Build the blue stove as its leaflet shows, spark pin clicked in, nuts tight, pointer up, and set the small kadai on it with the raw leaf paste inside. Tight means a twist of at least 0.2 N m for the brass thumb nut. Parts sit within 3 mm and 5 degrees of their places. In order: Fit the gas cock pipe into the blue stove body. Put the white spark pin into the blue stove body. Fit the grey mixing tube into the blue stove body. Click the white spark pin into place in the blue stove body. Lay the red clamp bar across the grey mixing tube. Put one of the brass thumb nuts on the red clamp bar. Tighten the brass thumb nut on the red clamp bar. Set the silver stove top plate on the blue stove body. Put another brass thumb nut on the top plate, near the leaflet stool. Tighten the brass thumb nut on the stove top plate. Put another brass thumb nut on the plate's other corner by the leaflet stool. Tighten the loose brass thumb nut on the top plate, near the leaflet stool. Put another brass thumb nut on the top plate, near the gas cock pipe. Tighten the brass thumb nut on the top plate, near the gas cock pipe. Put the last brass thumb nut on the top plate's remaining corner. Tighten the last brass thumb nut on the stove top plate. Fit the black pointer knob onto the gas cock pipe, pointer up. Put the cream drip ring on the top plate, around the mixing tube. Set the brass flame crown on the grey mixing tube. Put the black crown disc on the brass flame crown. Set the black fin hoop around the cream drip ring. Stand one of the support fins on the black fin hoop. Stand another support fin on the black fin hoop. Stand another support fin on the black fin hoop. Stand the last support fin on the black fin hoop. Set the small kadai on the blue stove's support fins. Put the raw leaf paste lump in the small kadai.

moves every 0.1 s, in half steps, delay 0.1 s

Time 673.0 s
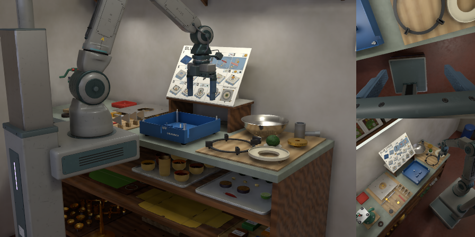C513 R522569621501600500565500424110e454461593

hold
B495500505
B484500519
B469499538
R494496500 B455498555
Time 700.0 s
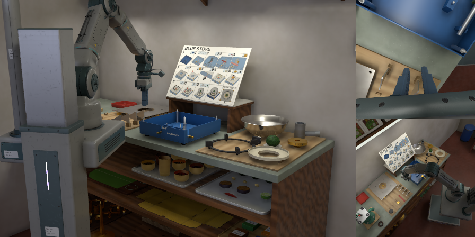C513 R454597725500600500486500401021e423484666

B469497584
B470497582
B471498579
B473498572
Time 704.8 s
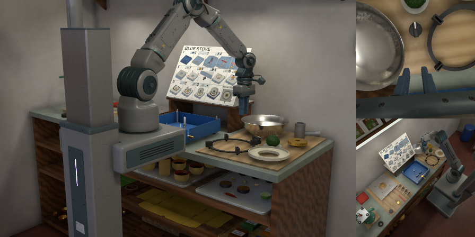C513 R571597672500600500434500425021e509484641

hold
hold
R506500500500496500540 B500500500
R534500499500478497540
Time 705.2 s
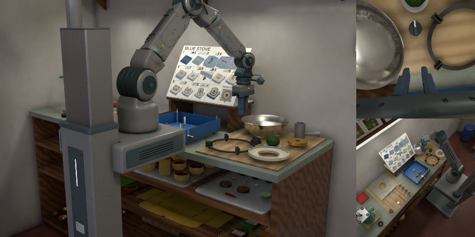C513 R570597673500600500435500424021e509484641

R568502499501456493540
R599504501501436490540
R616504500500422489540
R623504502501418487540
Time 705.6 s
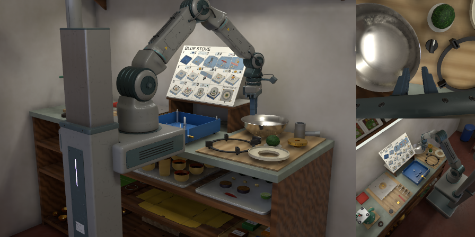C513 R586597673505600501465503407038e516488639

R624502500503416489511
R626502502503416489500
R625502503501416487500
R623504504503418486500
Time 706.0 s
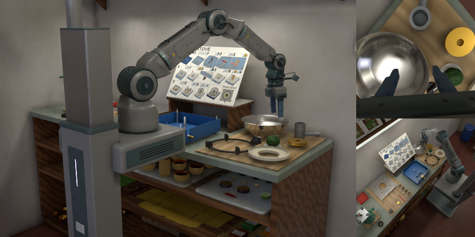C513 R612598673511599507524504403064e532500633

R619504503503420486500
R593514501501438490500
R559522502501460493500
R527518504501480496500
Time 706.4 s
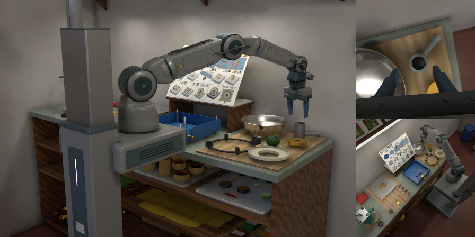C513 R633600673514598513568501426064e546521628

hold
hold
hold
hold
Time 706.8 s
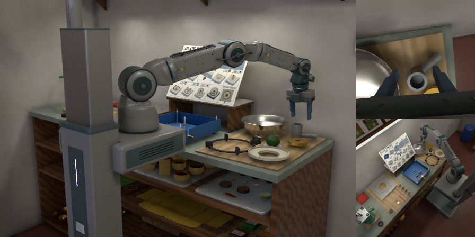C513 R635601673514598515572500430064e549528627

hold
R488498489500502500489
R475498476500504500500
R468496470500506500500
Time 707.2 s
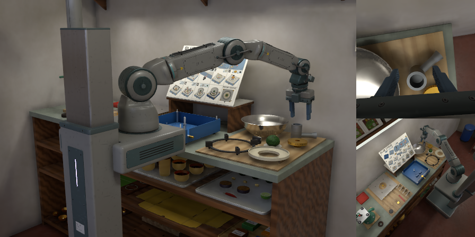C513 R634601672514598514571500430054e548526627

R471498475500506500500
R483500486
R493500493
hold
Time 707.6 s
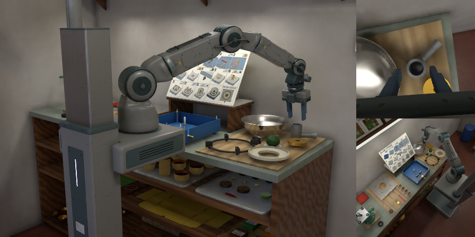C513 R629601667515598514569500428053e545514624

hold
R501516501
R503536500
R501548499
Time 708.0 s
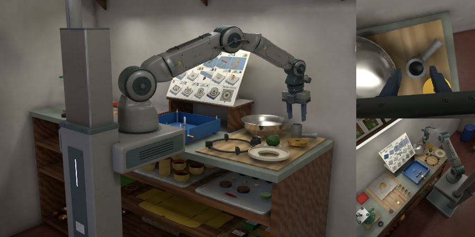C513 R629603667515598514569500428053e545515624

R500546500
R500534500
R500522500
hold
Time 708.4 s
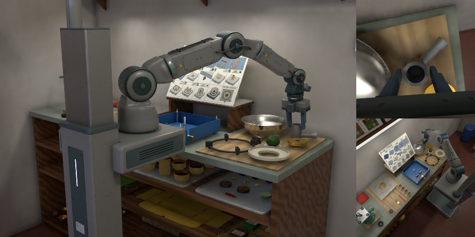C513 R629611667515598514569500428053e547520625

hold
R500500500
R500500500500500500460
R500500500500500500460
R500500500500500500460
